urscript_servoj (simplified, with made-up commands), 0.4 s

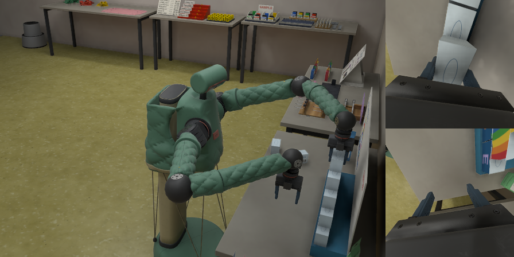R joints 123 78 -112 118 -80 97 -47, 616 -488 249, 0 0 -100, 100 -7 0, 79. L joints 113 -1 -98 67 -66 91 153, 811 -254 355, 0 0 -100, 100 -7 0, 54. Torso joints 603. Base. Camera 679 -1992 1334, -29 84 -46, 94 33 1
right: servoj([2.1523, 1.3658, -1.9499, 2.0619, -1.3930, 1.6845, -0.8135])
right: rq_move(71)
left: servoj([1.9760, -0.0163, -1.7108, 1.1671, -1.1495, 1.5943, 2.6620])
left: rq_move(129)
set_torso([0.603])
set_base([0.000, 0.000, 0.0000])

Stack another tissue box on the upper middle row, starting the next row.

right: servoj([2.1519, 1.3653, -1.9502, 2.0609, -1.3929, 1.6842, -0.8141])
left: servoj([1.9751, -0.0166, -1.7115, 1.1666, -1.1493, 1.5953, 2.6618])
left: rq_move(71)
set_base([0.000, 0.000, 0.0002])
